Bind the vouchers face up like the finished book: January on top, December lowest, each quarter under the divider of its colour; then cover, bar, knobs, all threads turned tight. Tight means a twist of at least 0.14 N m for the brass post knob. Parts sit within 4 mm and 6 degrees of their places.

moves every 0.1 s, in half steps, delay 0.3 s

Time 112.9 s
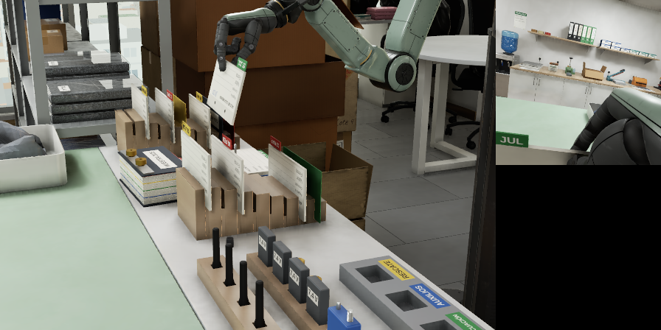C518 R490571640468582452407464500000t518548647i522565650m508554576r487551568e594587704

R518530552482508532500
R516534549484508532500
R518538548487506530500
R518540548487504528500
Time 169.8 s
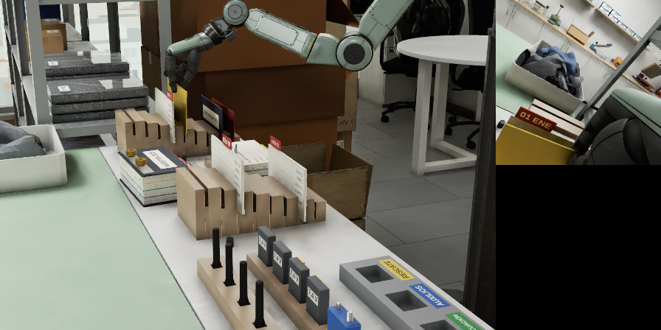C518 R451603733479597494403478489000t519549648i522563650m508553581r487548573e573578732

R504418487
R511408471
R516410452r500502499
R525422437498500500500
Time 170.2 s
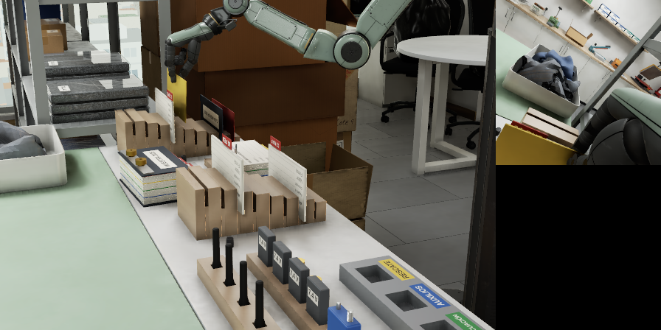C518 R451593733478597494403478489000t519549648i522563650m508553577r487550569e572577732

R539440425497500506500
R552464424498502514500
R562494435494502521500
R568516449491502527500
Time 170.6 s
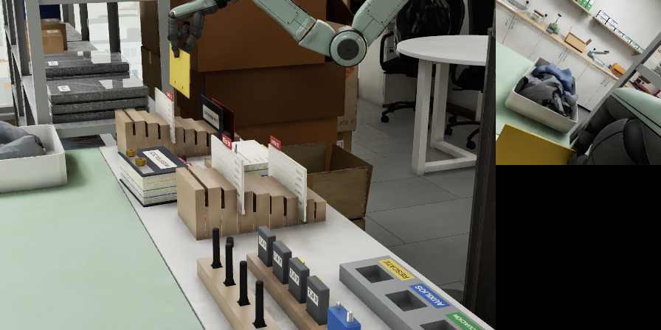C518 R456575722477597493403476490000t519549648i522563650m508554576r487552568e568575729

R564530460491500531500
R557538465491500531500
R552542466491500531500
R550544468488498533500
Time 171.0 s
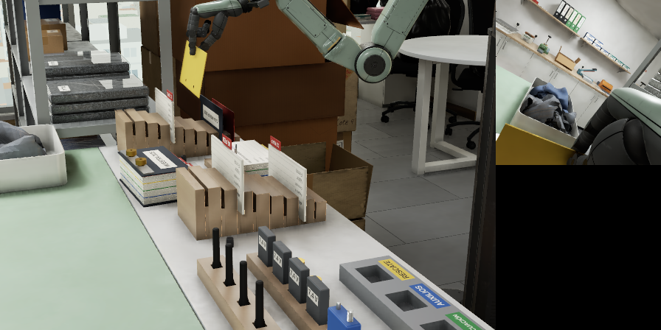C518 R469574708460591489409459493000t519549648i522563650m508554576r487552568e584585723

R547546472488498533500
R545546473489500531500
R543548475489500531500
R541548474489500529500
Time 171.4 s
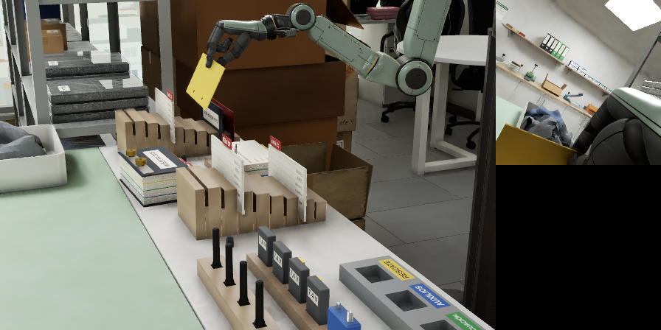C518 R479582701440578482421439496000t519549648i522563650m508554576r487552568e611593722

R541548474489500529500
R541548476489498529500
R542548477489498529500
R541546474489500529500
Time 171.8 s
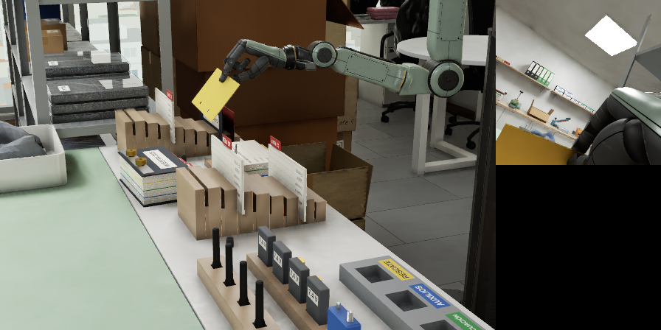C518 R488591695424561477437423502000t519549648i522563650m508554576r487552568e632595724

R541546473487498528500
R543548475487498528500
R543548475487498528500
R541546474487498526500t508536481i508464479
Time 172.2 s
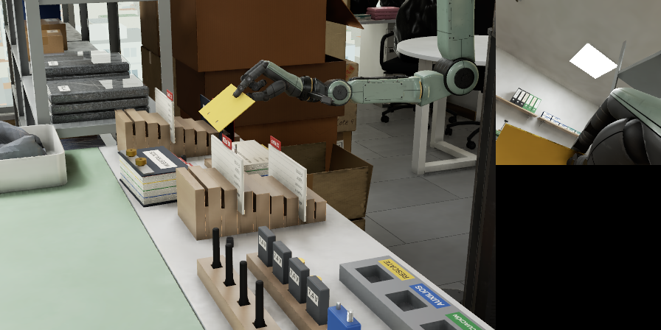C518 R497600690413541472455411509000t519549648i522563650m508554576r487552568e642594726

R539542476490498523500
R532534481491498519500
R521524485494498513500
R510510491497498508500
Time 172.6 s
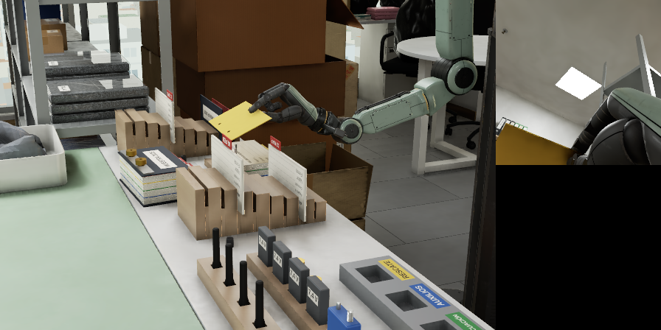C518 R506610685407520468474405518000t519549648i522563650m508554576r487552568e641594727

hold
hold
hold
hold
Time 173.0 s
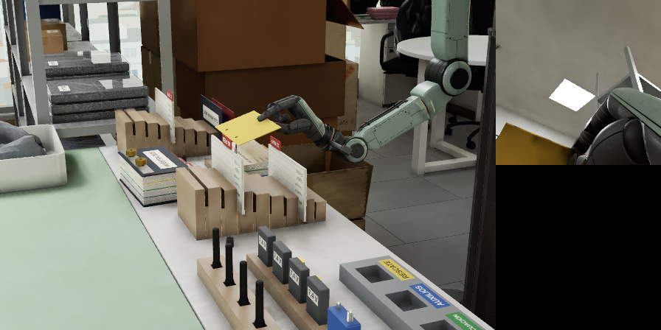C518 R511614682406510467482404522000t519550648i522563650m508554576r487552568e637595727

R496512499501498504500
R496524497503496509500
R496524497501496506500
R498518500
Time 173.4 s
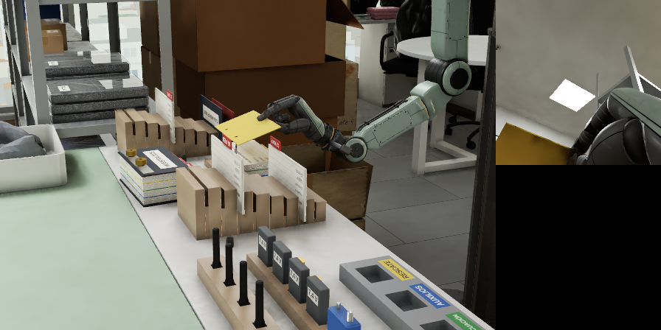C518 R510615682406509466483404521000t519550648i522563650m508554576r487552568e635595726

R500512500
R500510500
R498508500
R498510500
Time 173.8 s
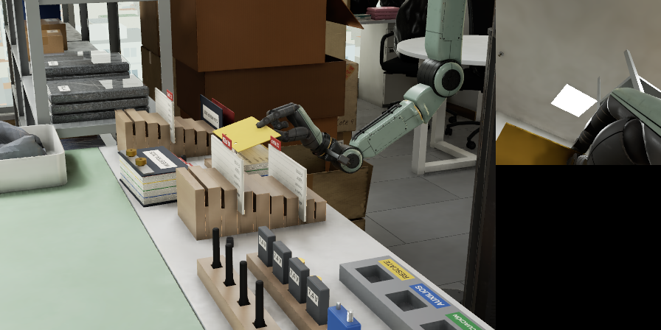C518 R510619682407507465485403521000t519550648i522563650m508554576r487552568e631595724

R498506500
hold
hold
R500506500t504519493i504480492
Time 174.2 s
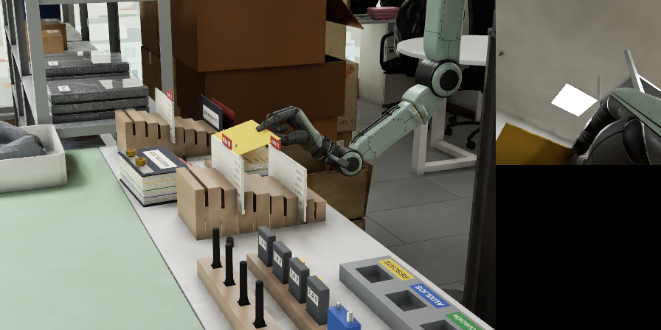C518 R510621682407507465485403521000t519550648i522563650m508554576r487552568e629595724

R500510500t500501500i500499500
R500510500t500499500i500501500
R498510500
R498510500t500500499i500500499
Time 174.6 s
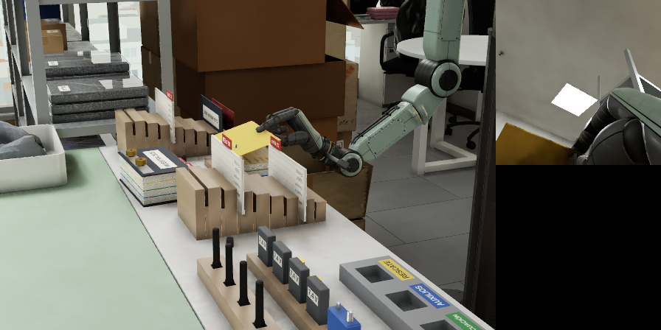C518 R510622682407507465485403521000t519549648i522564650m508554576r487552568e629595723

R502506500t501500499i500500499
R517500505t501496500i500505500m500500501r500500501
R533492512t501493500i499507500m500501504r500498505
R533470510t501493501i499507500m500500506r500497508
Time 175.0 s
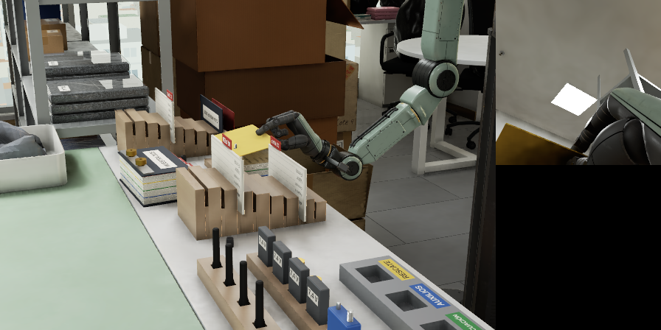C518 R510624682407507465485403521000t519547648i522565650m508554576r487552568e627595723

R518448499502498498500t500496500i499503500m500499509r500497508
R494440473510490491500t500499500r500499506
R473440447515484484500t500501500m500500503r500499504
R467448432518480479500m500500503
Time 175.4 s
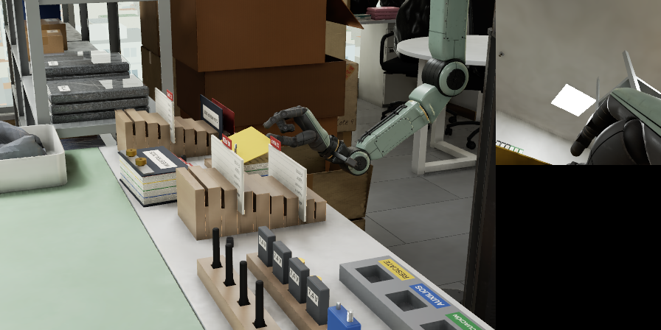C518 R516618683407508464484403520004t520540648i521572650m508554583r487549575e637595727

R474460429520480475500
R483468430521482473500r500500501
R489472433521486473500m500500502
R495476436521488473500
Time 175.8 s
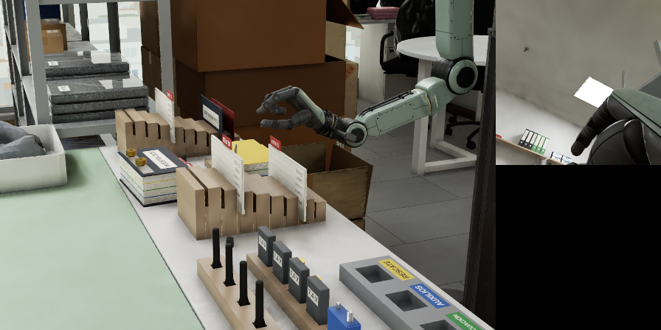C518 R511608671414524455470405506003t520540648i521572650m508553587r487548579e641594728

R499478437519490471500
R500480439519494471500
R504482440519496471500
R508484441517500470500
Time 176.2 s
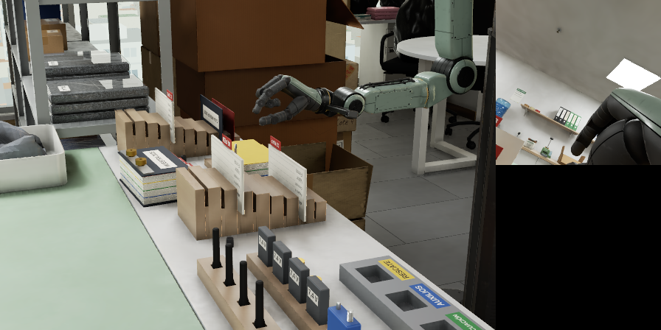C518 R509603657426548453452413487003t520540648i521572650m508553589r487548580e641594729

R510484441517502470500
R510486441515504470500
R510488441516506468500
R512490441516510468500
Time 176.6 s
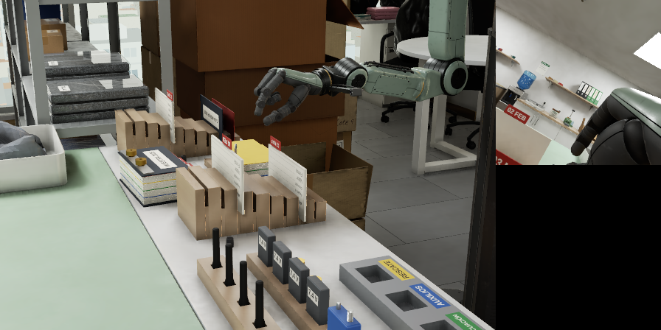C518 R511600644440570461434429476003t520540648i521572650m508553590r487548580e634595727

R514490442516512468500
R516494444516514468500
R516496444516516468500
R516502444516518468500
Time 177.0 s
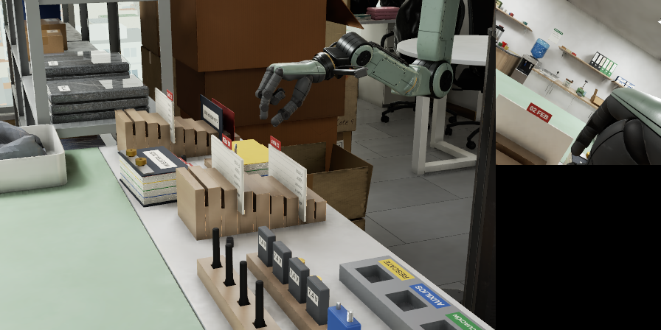C518 R514598632456586473418449473003t520540648i521572650m508553590r487548580e622595718

R517510446515520470500
R516524454513518472500
R514546466510514477500
R508560477507510485500
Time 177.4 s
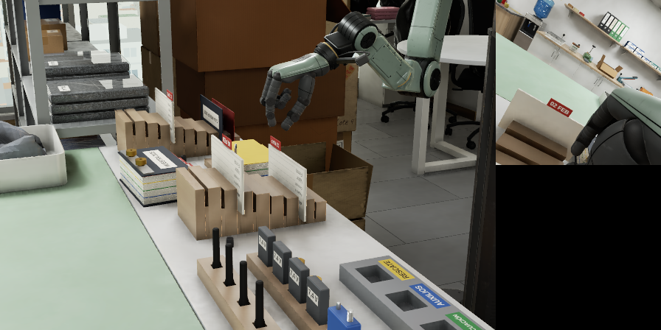C518 R520599619477597490405476482003t520540648i521572650m508553590r487548580e608589696

R504560489
R500552498
R502542502
R502528502
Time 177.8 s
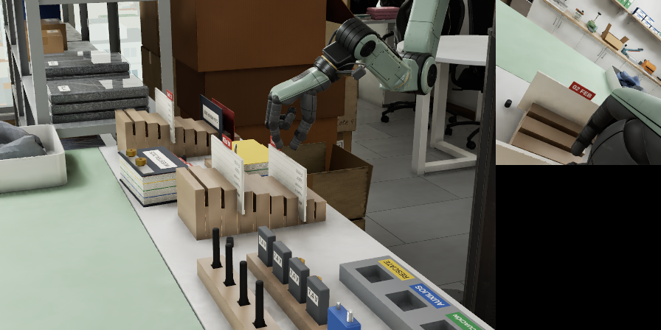C518 R522611613488599497401488489003t520540648i521572650m508553590r487548580e605586689

hold
hold
hold
hold
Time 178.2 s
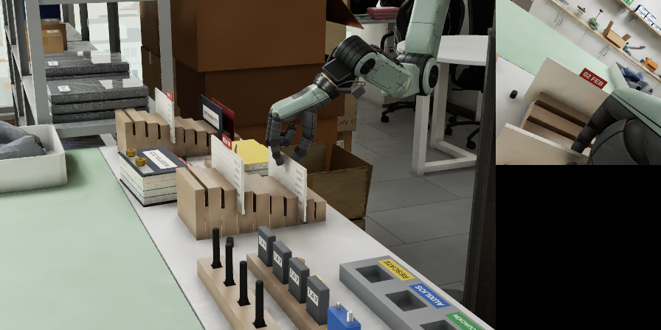C518 R522618613488599497401488489003t520540648i521572650m508553590r487548580e606587691

Rt500502500i500498500
Rt500504500i501496500
hold
Rt500504500i501496500
Rt500503500i500496500
Rt500503500i500496500
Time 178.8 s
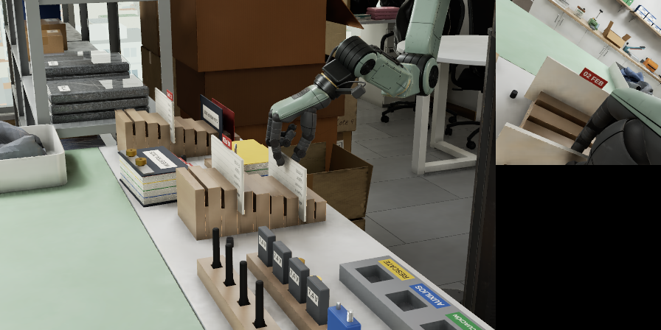C518 R522617613488599497401488488000t520543648i522569650m508553590r487548580e606587691

Rt500502499i500497499
Rt502517494i503483493m500500497r500501498
Rt504531486i506470485m500499496r500500496
Rt505537481i507465480
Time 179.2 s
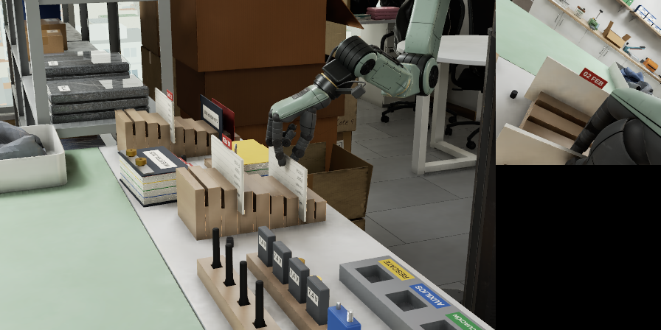C518 R522617613488599497401488488000t520545649i522567651m508553590r487548580e606587691

R500494500t505536482m500500496r500500496
R500478500i507465480m500500496r500500497
R500462500m500500496r500500497
R500460500m500500496r500501497
